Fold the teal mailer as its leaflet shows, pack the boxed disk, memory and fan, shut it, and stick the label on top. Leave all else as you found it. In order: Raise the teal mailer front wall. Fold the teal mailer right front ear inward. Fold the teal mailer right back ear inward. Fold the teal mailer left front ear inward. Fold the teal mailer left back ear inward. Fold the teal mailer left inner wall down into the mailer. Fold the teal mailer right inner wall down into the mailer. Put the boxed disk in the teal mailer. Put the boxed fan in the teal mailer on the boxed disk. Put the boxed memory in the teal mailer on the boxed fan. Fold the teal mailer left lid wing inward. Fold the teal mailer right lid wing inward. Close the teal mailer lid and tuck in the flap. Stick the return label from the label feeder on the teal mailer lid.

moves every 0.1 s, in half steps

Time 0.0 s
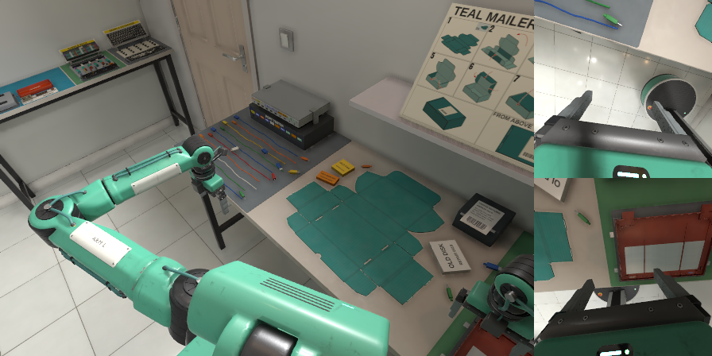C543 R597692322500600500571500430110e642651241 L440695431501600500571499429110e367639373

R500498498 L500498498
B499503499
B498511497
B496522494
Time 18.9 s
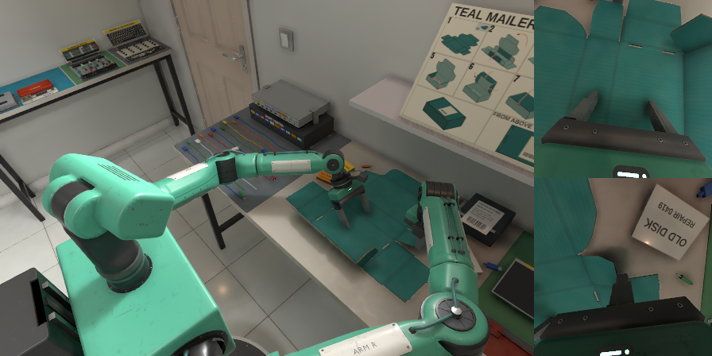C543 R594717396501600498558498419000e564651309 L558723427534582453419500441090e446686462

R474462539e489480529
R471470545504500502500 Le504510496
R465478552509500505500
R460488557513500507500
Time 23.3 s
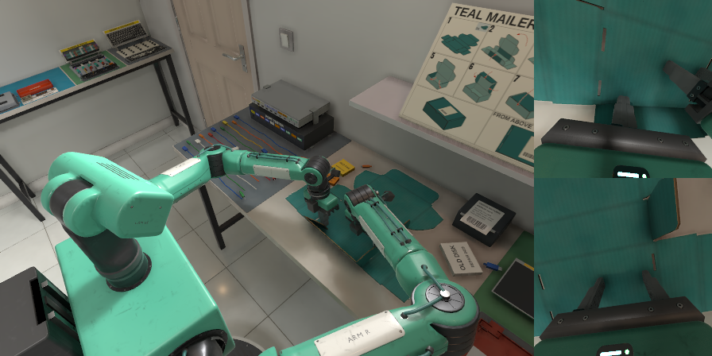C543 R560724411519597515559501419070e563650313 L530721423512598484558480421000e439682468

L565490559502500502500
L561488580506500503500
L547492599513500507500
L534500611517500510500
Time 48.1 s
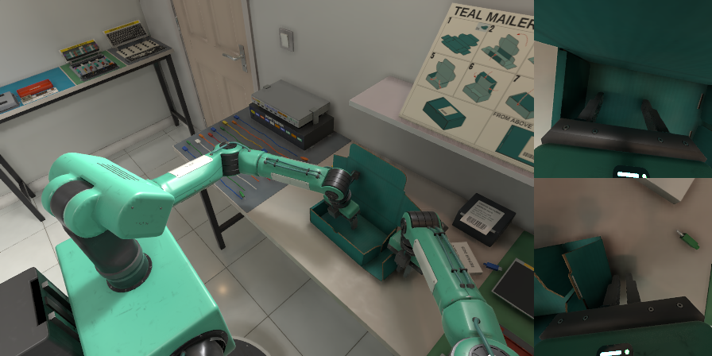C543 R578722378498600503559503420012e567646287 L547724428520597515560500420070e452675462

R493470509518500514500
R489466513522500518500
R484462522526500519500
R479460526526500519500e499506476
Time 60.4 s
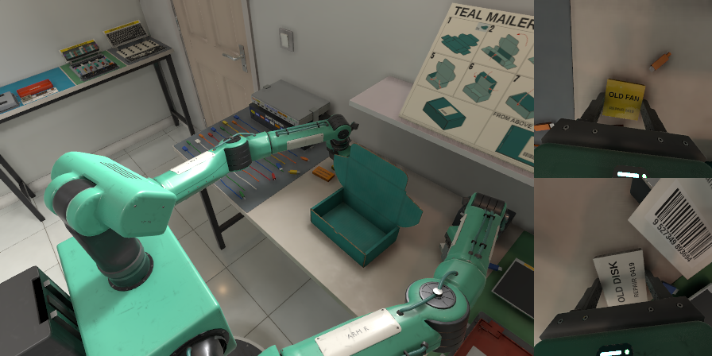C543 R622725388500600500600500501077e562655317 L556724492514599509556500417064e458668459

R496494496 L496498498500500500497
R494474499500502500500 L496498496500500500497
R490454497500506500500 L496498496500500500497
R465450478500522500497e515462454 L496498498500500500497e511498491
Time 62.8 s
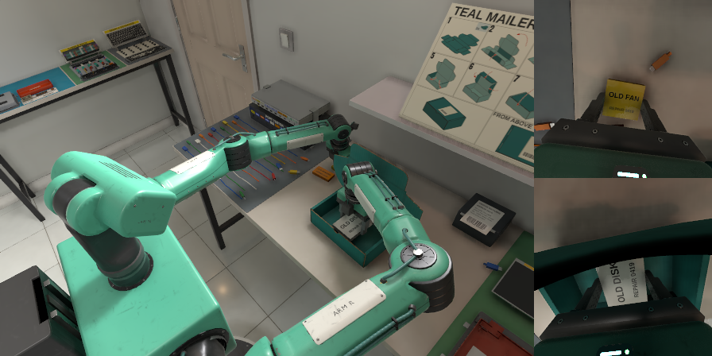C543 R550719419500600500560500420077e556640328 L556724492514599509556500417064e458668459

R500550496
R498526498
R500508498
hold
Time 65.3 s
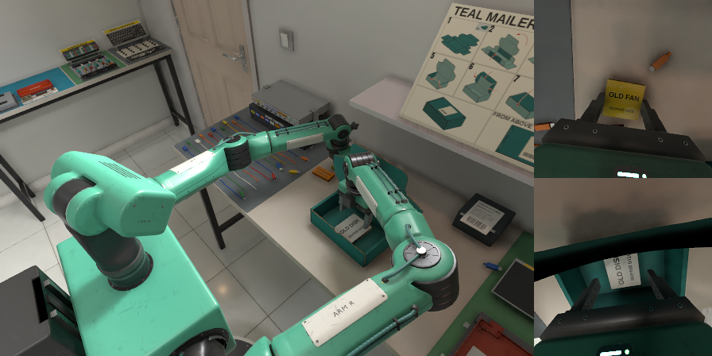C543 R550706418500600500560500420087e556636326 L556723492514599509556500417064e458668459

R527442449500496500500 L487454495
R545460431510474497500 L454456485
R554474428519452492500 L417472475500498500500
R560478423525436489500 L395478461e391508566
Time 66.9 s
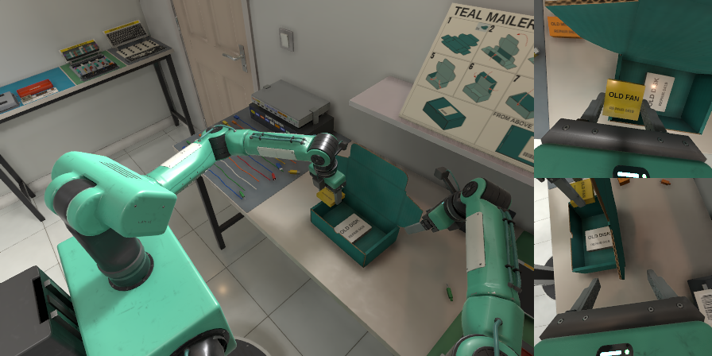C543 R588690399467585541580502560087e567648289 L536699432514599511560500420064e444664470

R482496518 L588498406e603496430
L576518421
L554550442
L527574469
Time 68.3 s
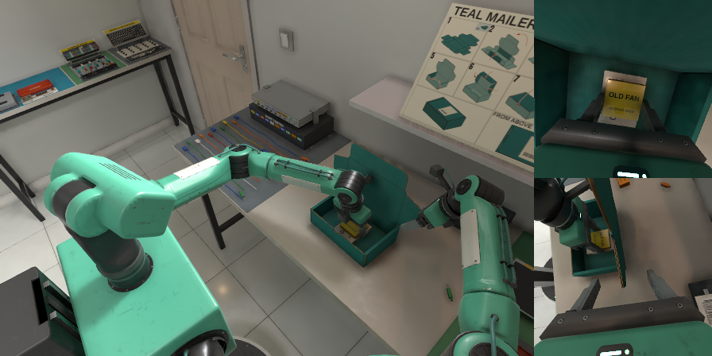C543 R587690400467585542580502559087e567648291 L551719417514598511559500420064e461673455

hold
L498498500
hold
hold
hold
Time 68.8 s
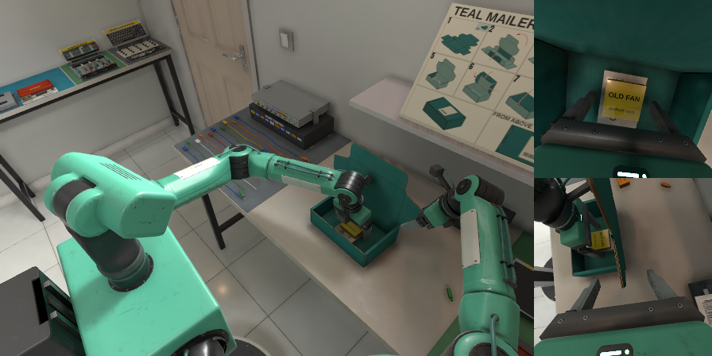C543 R587690400467585542580502559087e567648291 L551720417514598511560500420100e461674455

L498480500e506484499
L498452500
L498430500
L498426500
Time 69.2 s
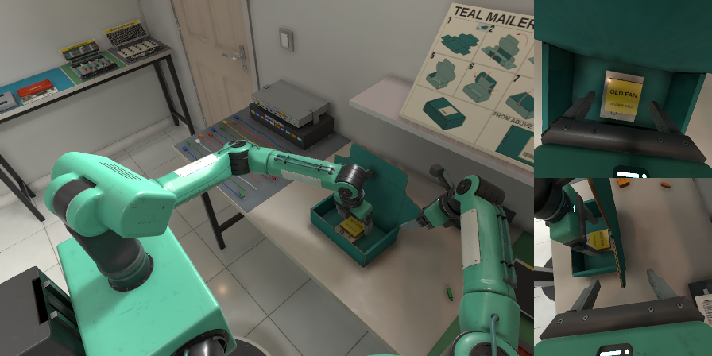C543 R587690400467585542580502559087e567648291 L551714417514598511559500420100e462669456

L485432514
L466442534
R496498500 L438460561494500505500
L414480582489500513500e428494556
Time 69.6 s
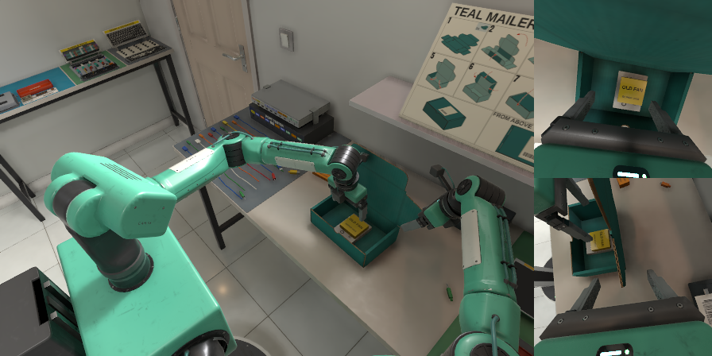C543 R587690399467585542580502559087e567648291 L547701421514598511559500419100e456664461

L404498595488500517500e418500557
L402502599488498517500e411502554
L406504601489496513500
L413506606493496511500
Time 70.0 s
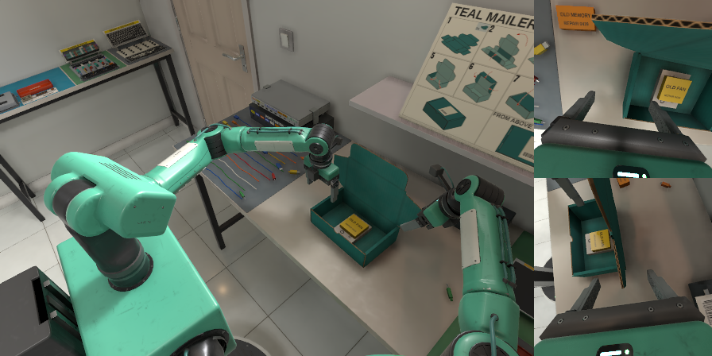C543 R587690400467585542580502559087e567648291 L528700441503600502560500420100e437664473

L430514610497494506500
L450522616500492502500
L484532606502490500500
L522538588502490500500
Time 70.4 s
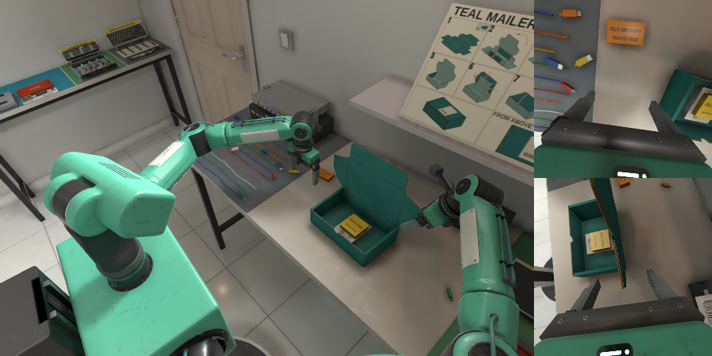C543 R586690400467585542580502559087e567648291 L516704464500600500564500423100e424666478

L552542571502490502500e550502482
L569544559502492502500
L574542554502492500500
L574542552502492498500
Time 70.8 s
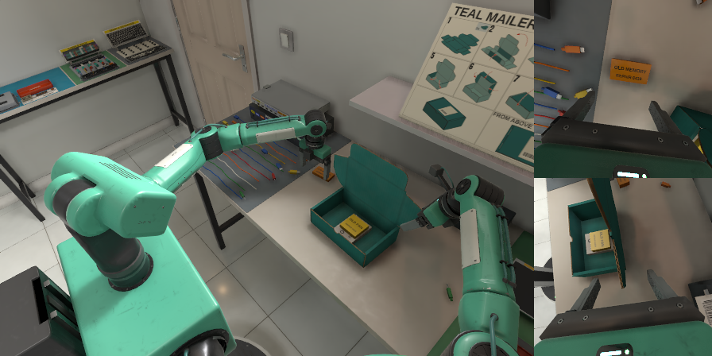C543 R587690400467585542580502559087e567648291 L529714481499600499569500428100e435667473

L555532538502492498500
L526514515
L506500501
hold
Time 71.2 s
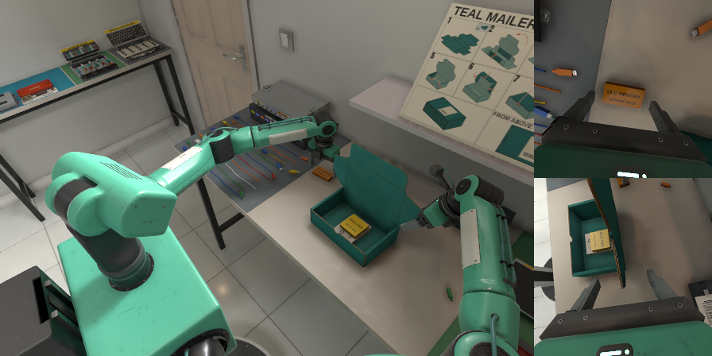C543 R587690400467585542580502559087e567648291 L536718486500600500572500430100e443668469

hold
hold
hold
hold
L500496498
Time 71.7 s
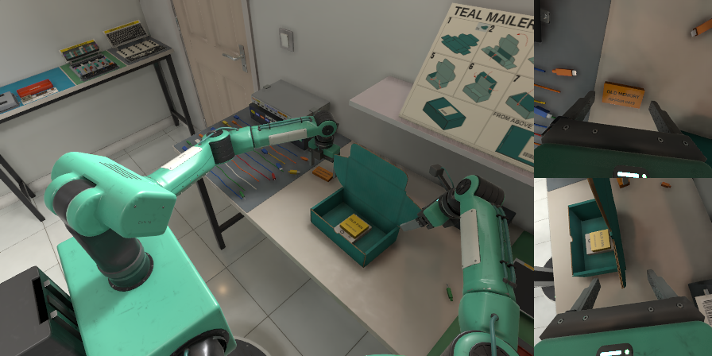C543 R587690400467585542580502559087e567648291 L536718486500600500572500430100e443668469

hold
L500498498
hold
hold
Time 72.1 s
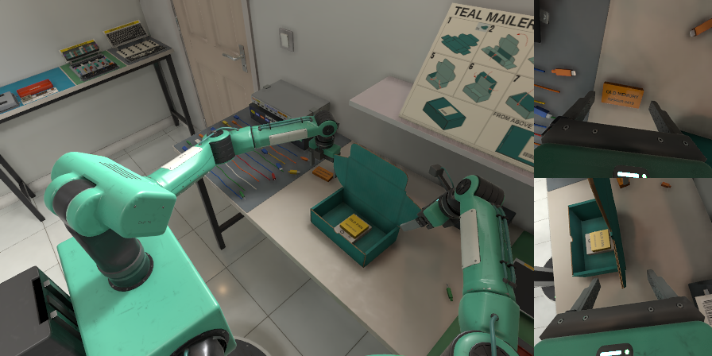C543 R587690400467585542580502559087e567648291 L537718486500600500572500430100e444668469

L498500500500500500491
L498510498500502500500
L496520496
L496526496
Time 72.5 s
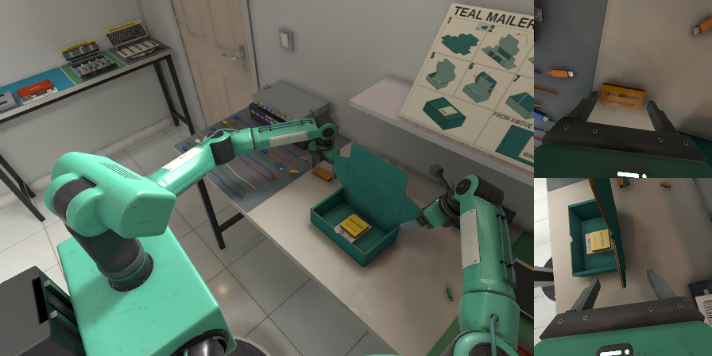C543 R587690400467585542580502559087e567648291 L536721485500600500571500430091e443669469

L496522500
L498514500
L498504498
hold
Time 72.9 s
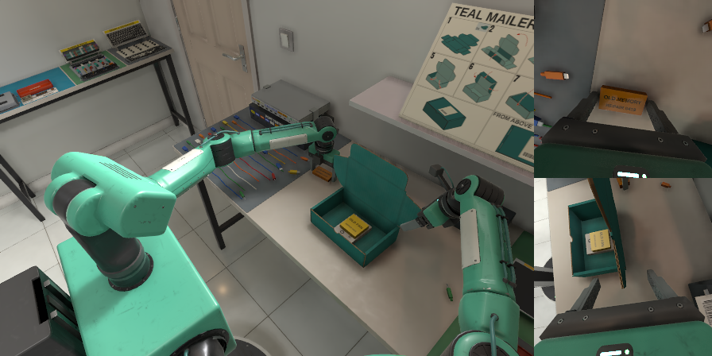C543 R587690400467585542580502559087e567648291 L536724485500600500571500430091e443671469

hold
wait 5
L496496500500500500497
L496498500500500500497
L498498500500500500497
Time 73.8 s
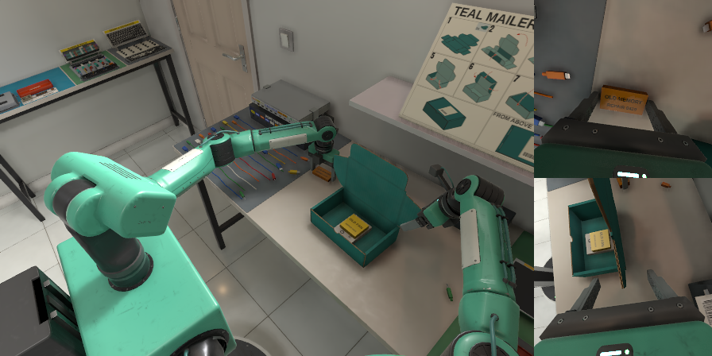C543 R587690400467585542580502559087e567648291 L536724486500600500571500430085e443671469

hold
L498498498500500500497
hold
L498498498500500500497
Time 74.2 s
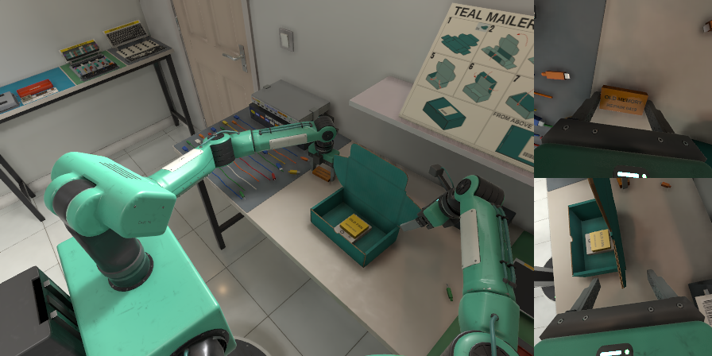C543 R587690400467585542580502559087e567648291 L536724486500600500571500430079e443671469

hold
L498496498500500500497
hold
L498498498500500500497
hold
L498498498502500500497
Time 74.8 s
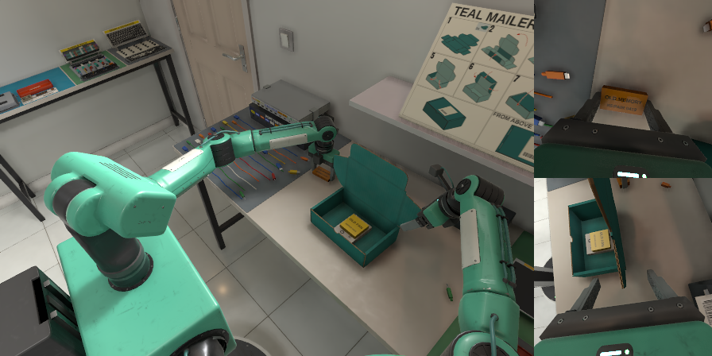C543 R587690400467585542580502559087e567648291 L536724486499600500571500430078e443671469

L498498498502500498497
L498498498500500498497
L498498500500500500497
L498498500500500500497
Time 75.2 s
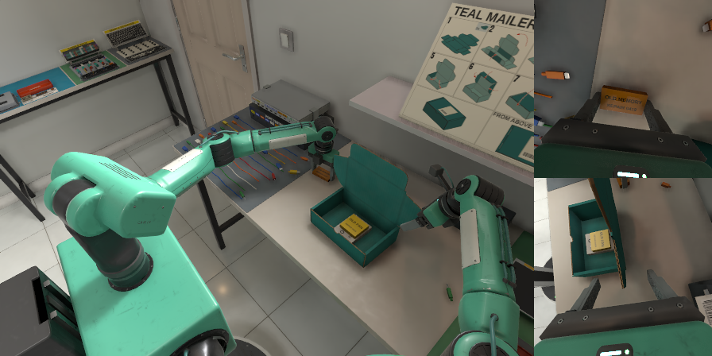C543 R587690400467585542580502559087e567648291 L536724486500600500571500430077e443671469

L498484498500500500497
L496462496500500500497
L476442481500502500497e479476514
L438438452500506500497e441478535
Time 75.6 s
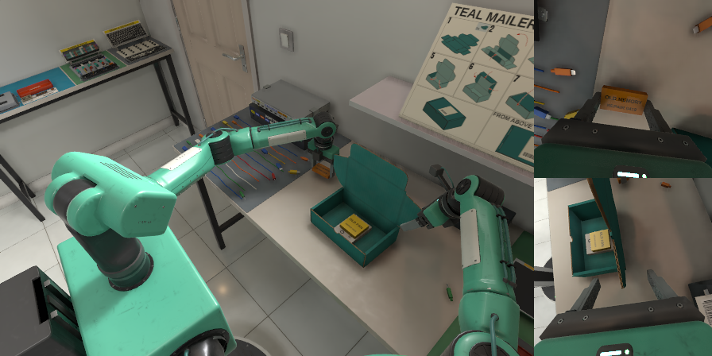C543 R587690400467585542580502559087e567648291 L536719485500600500571500430077e441668470

L412438431498510500497
L405438422498512500497
L430442409498512500497
L468452391498512500497
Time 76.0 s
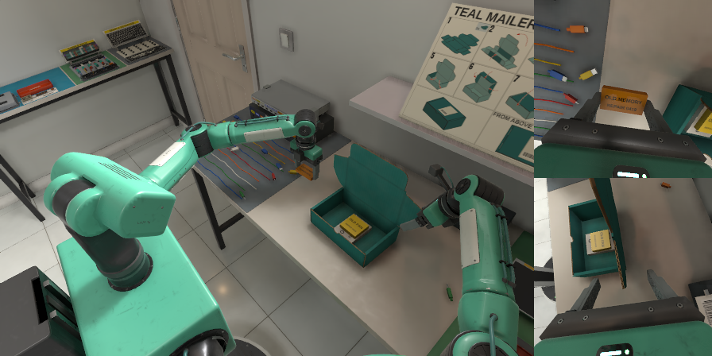C543 R586690400467585542580502559087e567648291 L517705469501600501565500424077e425666478

L511464380498510502497
L547476380498508502497e577492471
L570486384498506500497e598492459
L581492391500504500497e601494451
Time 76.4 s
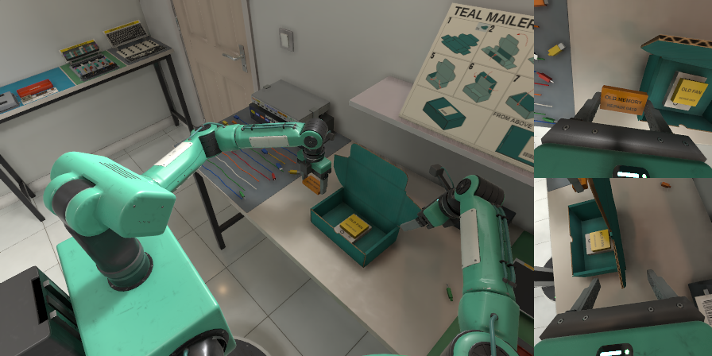C543 R587690400467585542580502559087e567648291 L525700446500600500560500420077e437664473

L585494398500502500497
L590496402500502500497
L586506406500500498497
L581520413500500498500
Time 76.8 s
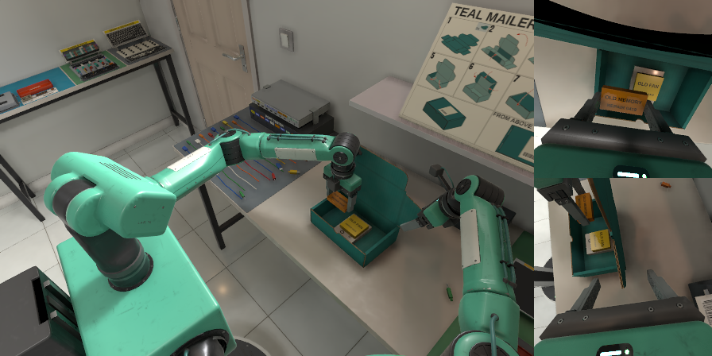C543 R587690400467585542580502559087e567648291 L543700425499600500559501420077e458664460

L559542435
L529566467e527526469
L503570494
L496552502
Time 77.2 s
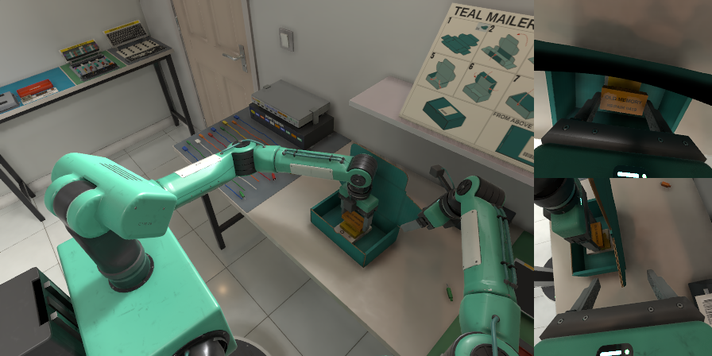C543 R587690399467585542580502559087e567648291 L551712416500600500560501420077e465668452

L496528502
L498512500
hold
hold
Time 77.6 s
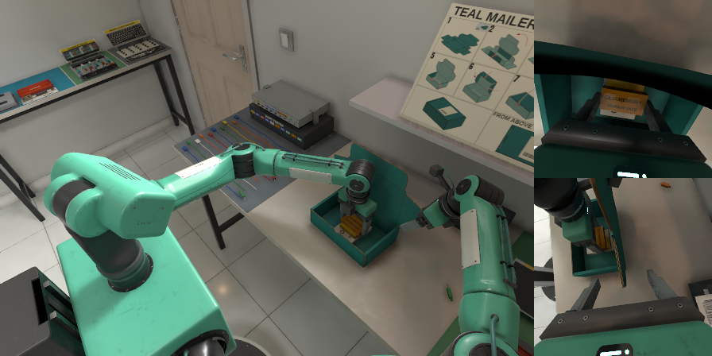C543 R587690399467585542580502559087e567648291 L551716416500600500560500420077e465670452

hold
L498500500500500500510
hold
hold
hold
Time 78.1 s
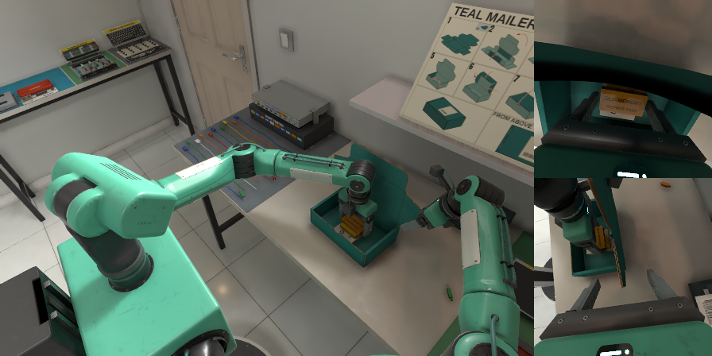C543 R587690400467585542580502559087e567648291 L551716416500600500560500420087e465670452

hold
hold
L498476500
L498436500
L487416509
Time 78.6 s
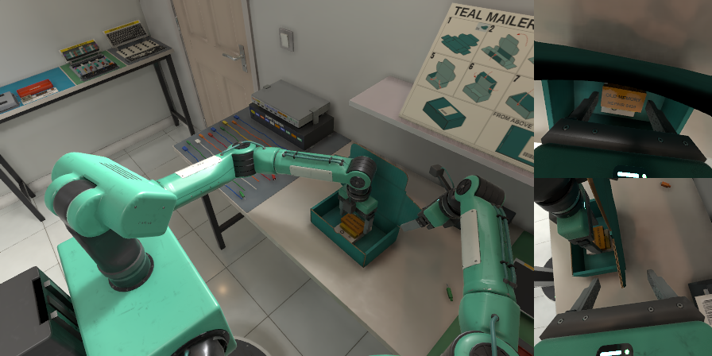C543 R587690400467585542580502559087e567648291 L551711416500600500560500420087e465668452

L465426530
L448448558501516492500
L440466581502546480500e414488574
L438474591503568472500
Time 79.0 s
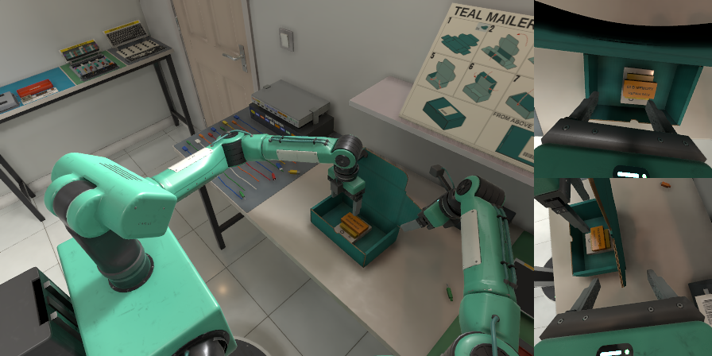C543 R587690399467585542580502559087e567648291 L544699424504600501553498415087e454663463

L434474594505576469500
L435474590504576467500
L439474587504576467500
L453478584503576470500
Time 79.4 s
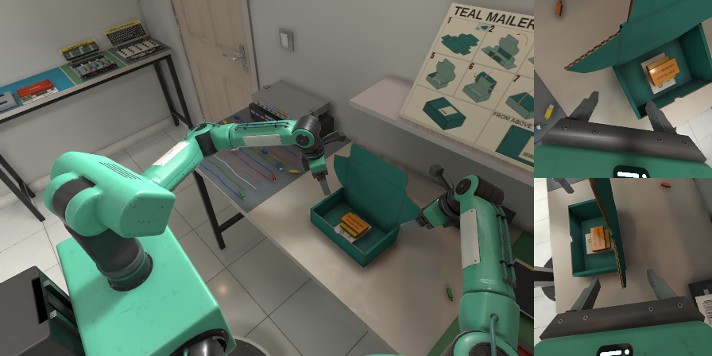C543 R587690400467585542580502559087e567648291 L530694446529596494494495400087e428665477

L473480579499578472500
L504484572495578476500
L533488565492580481500
L555490542490572485500
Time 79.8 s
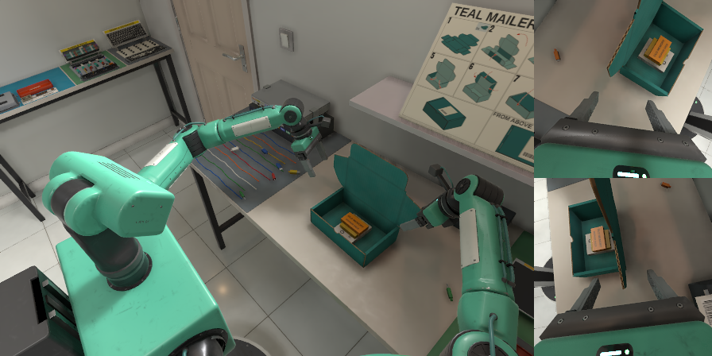C543 R586690400467585542580502559087e567648291 L530690462536589471441498419087e420668479

L562492513491558489500
L559494484495538492500
L550494458498518496500e562492475
L532496458
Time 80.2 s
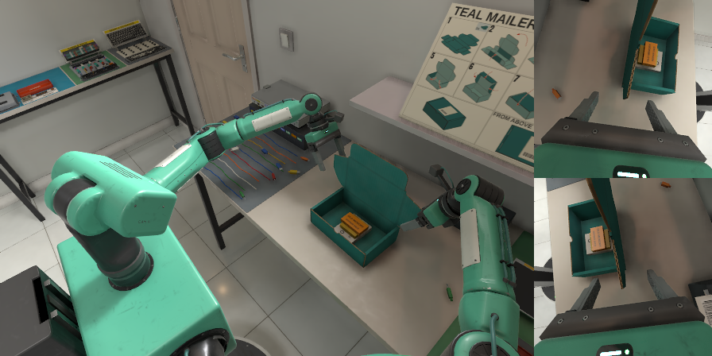C543 R587690400467585542580502559087e567648291 L542689460530585456420498441087e435667474

L513498474
hold
hold
L498498500
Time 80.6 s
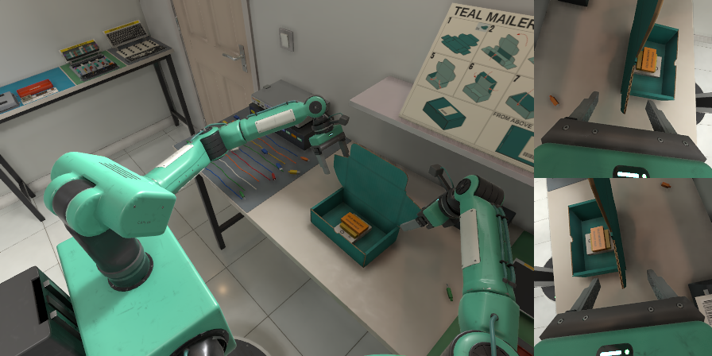C543 R587690400467585542580502559087e567648291 L544689457530585456420498441087e437667473

R498498500500500500460 L498498500500500500460
R499498506500500500460 L500498502502500500460
R499498508500498500460 L500498504502500500460
L498498502500500500460
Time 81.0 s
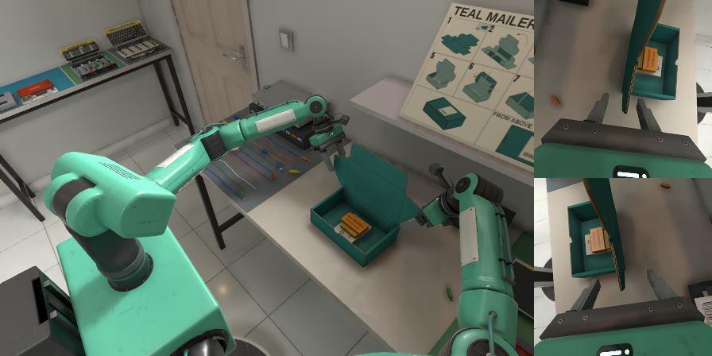C543 R587690401467585542580502560087e567648292 L544689458530585457420498441051e437667473

R498498498500504500500 L496498498500494500460
R493498495500512500460 L493496495500488500476
R487498491502530498460 L489496489502470498500
R478498486503554494465e503486437 L482498482503446494500
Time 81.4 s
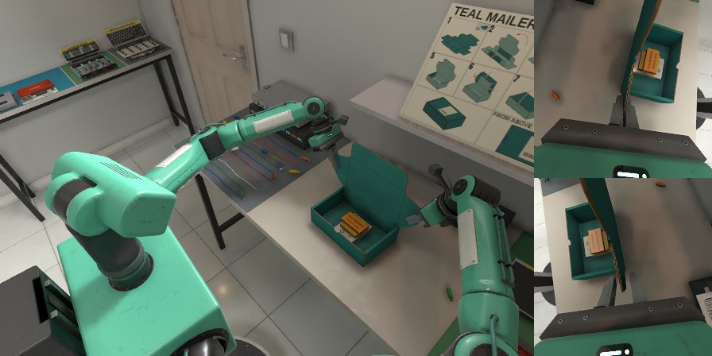C543 R586690401471585544586502552015e567648288 L544689457534585460426499433002e434668474

R468498485505572491500e500472428 L477498472505430491500
R464498486507578493500e495460438 L476498468503424492500
R465500490508578495500e494458464 L482500468503424492500
R468502498510574495500e494464487 L488502467501428490500e488520499
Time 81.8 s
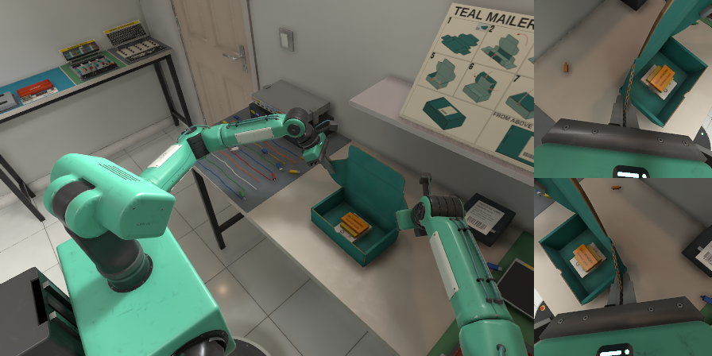C543 R579690398503583556600496501002e567640274 L539690452554583487471504405002e421669478

R468504502511570493500e500492504 L492502467503430488500e505534491
R464508502513570493500e506538517 L492506465502430484500
R462510506517576492500e509576543 L496508460502424480500
R461512510523580489500e507574566 L499512458503422474500
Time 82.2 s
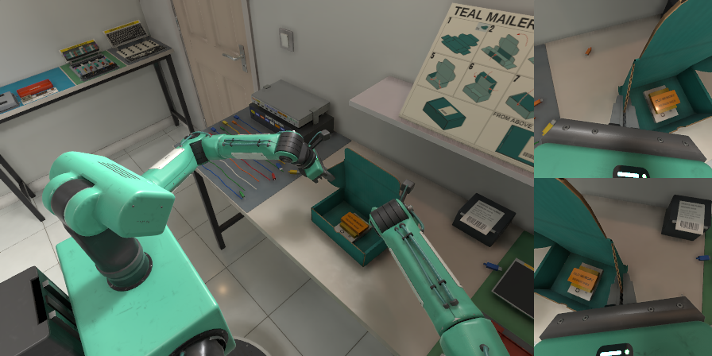C543 R572691398536576553586494450002e567645277 L537691446561577520524506403002e424675476

R463516510531576487500 L500514460504426465500
R465518510536562482500 L498518464508438461500
R468526503537540474500e496552551 L493524469514460458500e528536477
R474530497535520468500 L489526475521482457500e494554483
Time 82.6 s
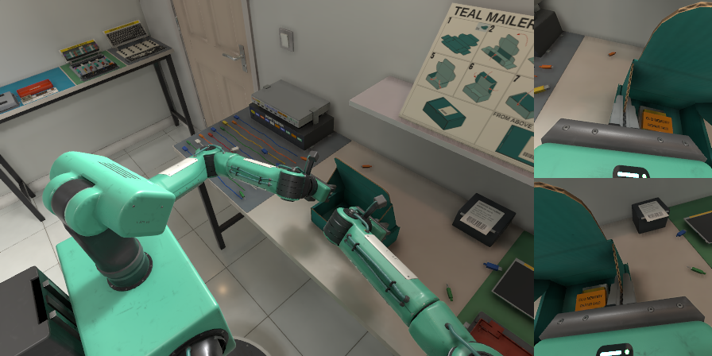C543 R566695399568557546555503416002e567656289 L537695439563557552566497425002e433684470

R479530492530504462500 L486528481528500461500e473554489
R483532490524494459500 L486530485533508466500
R489530491518488460500 L489528491533512472500
R493526493512488466500 L491524493528512479500
